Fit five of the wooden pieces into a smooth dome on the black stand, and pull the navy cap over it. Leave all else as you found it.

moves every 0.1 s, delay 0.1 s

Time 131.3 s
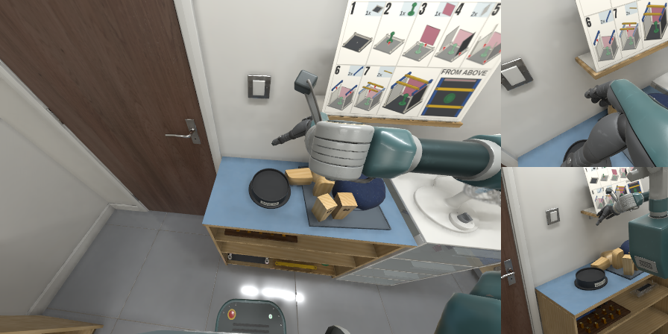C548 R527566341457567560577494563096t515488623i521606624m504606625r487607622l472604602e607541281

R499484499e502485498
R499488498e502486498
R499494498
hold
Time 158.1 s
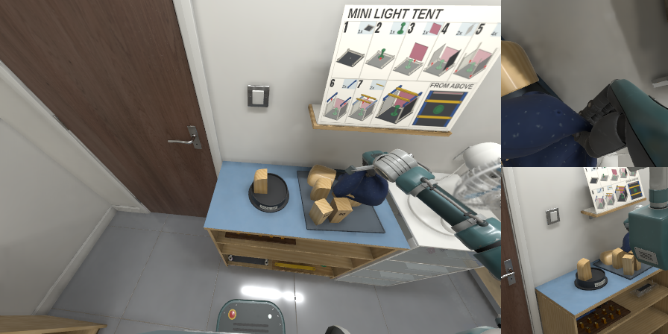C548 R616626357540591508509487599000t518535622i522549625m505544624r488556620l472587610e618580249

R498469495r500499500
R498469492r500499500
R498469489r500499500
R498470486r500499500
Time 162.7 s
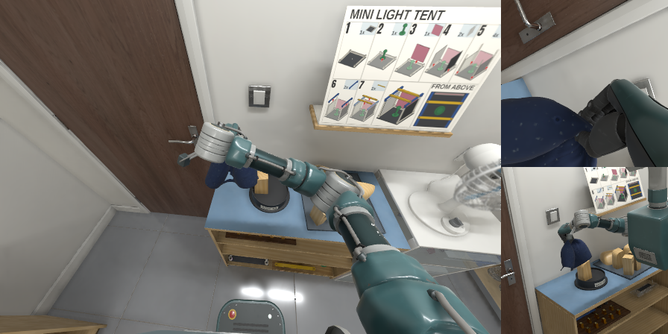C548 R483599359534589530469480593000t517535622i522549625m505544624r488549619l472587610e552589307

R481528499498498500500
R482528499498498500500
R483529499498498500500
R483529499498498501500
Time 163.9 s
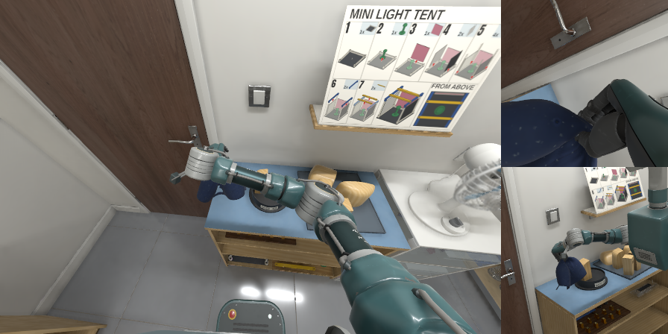C548 R471620359532591527465485592000t517535622i522549625m505544624r488549619l472587610e543596304

R501499499
R500499499500500499500
hold
R499500499
hold
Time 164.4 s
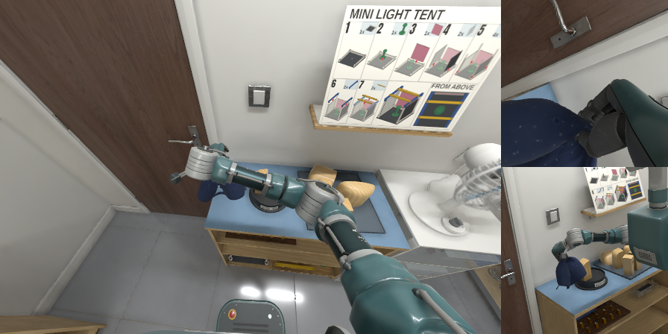C548 R471620359533591527465485592000t517535622i522549625m505544624r488549619l472587610e543596304

hold
hold
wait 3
R501510497499500500500
R503522495498500500500
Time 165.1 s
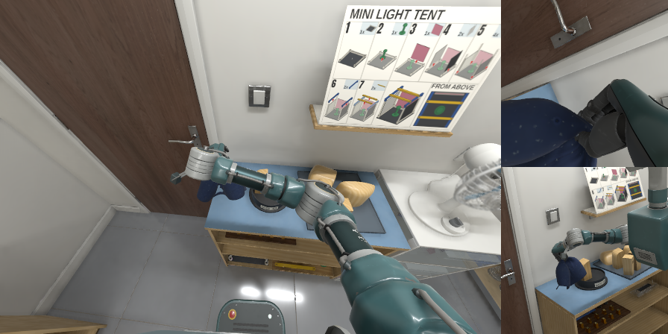C548 R471620359533591527465485592000t517535622i522549625m505544624r488549619l472587610e543596304

R504528493498500500500
R504527492498500501500
R503525490
R502523489
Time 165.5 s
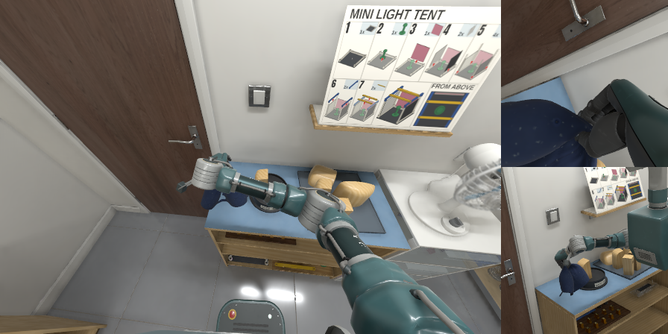C548 R473632356532592524465488593000t517535622i522549625m505544624r488549619l472587610e545601301

R502521487
R502520486e506508493
R502521486
R502520487
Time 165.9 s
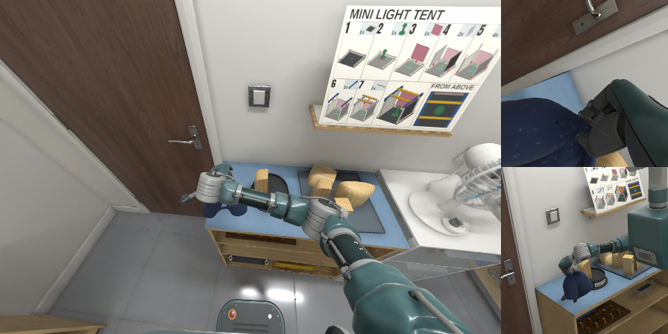C548 R474641351532592524465488593000t517535622i522549625m505544624r488549619l472587610e548606297

R501519487
R501517488
R501516490
R501515491
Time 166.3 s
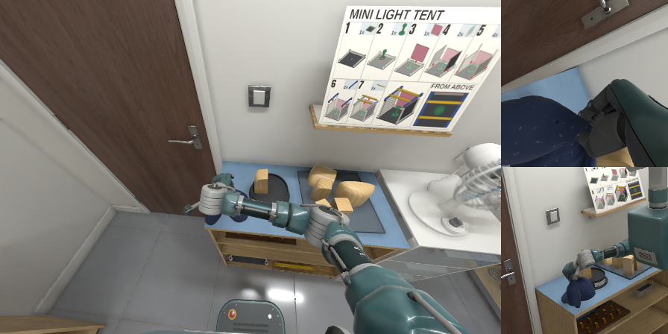C548 R475649346532592524465488593000t517535622i522549625m505544624r488549619l472587610e550610293

R500510494
hold
hold
hold
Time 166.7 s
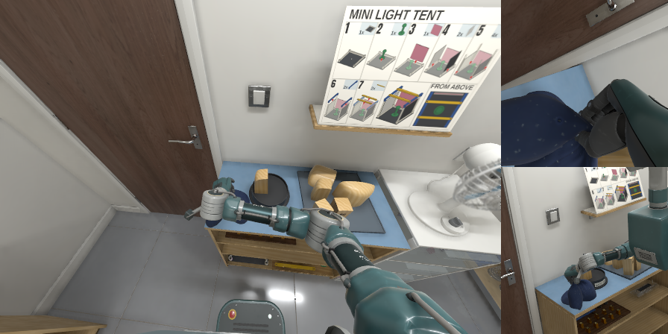C548 R475651345532592524465488593000t517535622i522549625m505544624r488549619l472587610e550612292

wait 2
R499494503
R498488507
R498486510
R497487511
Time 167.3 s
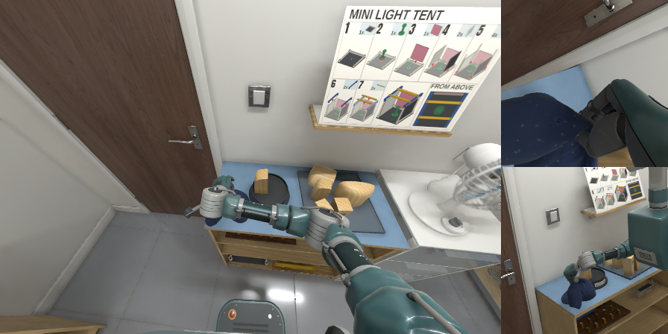C548 R475648347532592524465488593000t517535622i522549625m505544624r488549619l472587610e549610294

R496491515e495490509
R496495519
R496500520
R496504518
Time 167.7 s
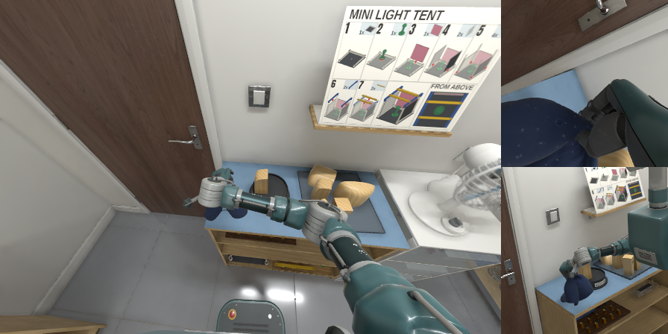C548 R474646354532592524465488593000t517535622i522549625m505544624r488549619l472587610e547607296

R497509513
R498511507
R499508502
hold
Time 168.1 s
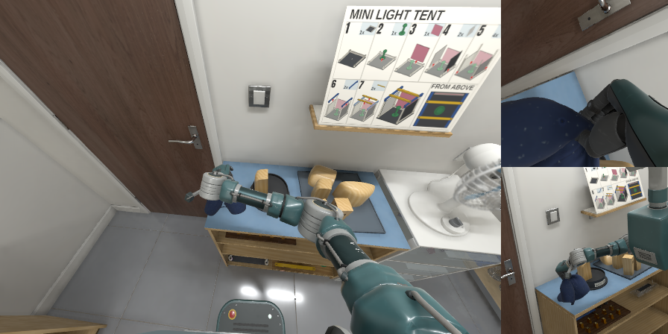C548 R473649359532592524465488593000t517535622i522549625m505544624r488549619l472587610e545607296

R500501499
hold
hold
hold
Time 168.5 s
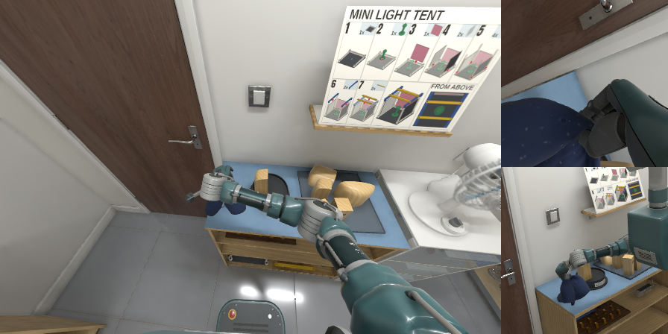C548 R473650359532592524465488593000t517535622i522549625m505544624r488549619l472587610e545607296

Rt501524490i497483492m500497498r499505502l500502499
Rt499500502i500511503m498523505r498522506l501505498
Rt498470505i501539504m499547505r497543505l500510496
Rt498453500i500549500m500556500r497547501l498516493
Rt499452495i498540497r501528498l499514494
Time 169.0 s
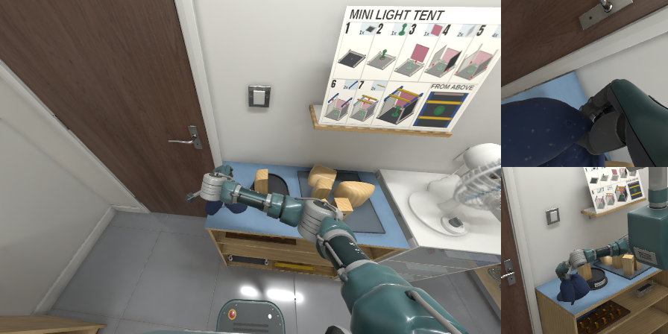C548 R473650359532592524465488593039t516520628i523572629m503577630r486580626l472592608e545607296

Rt500466490i498520496r501512498
Rt499480492i499514496m500507498r502509498l501505497
hold
Rm500501500
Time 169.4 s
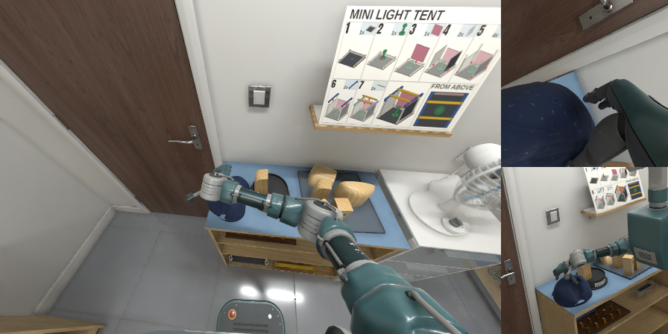C548 R473650359532592524465488593096t516477618i520599626m504606625r487604623l472603603e545607296

Rt499502501
Rt499506503
Rt499508504
Rt499508504
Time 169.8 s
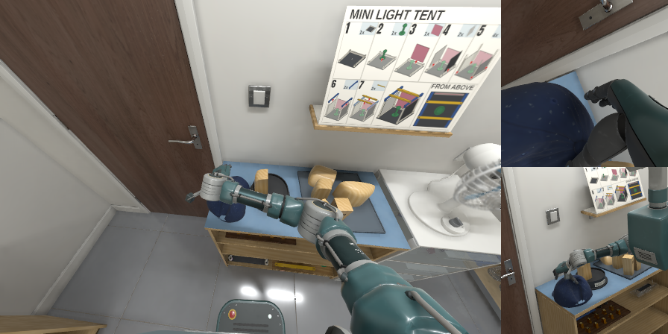C548 R473650359532592524465488593096t515479620i521603625m504606625r487607622l472604602e545607296

Rt499507503
Rt500506502
hold
Rt500503501
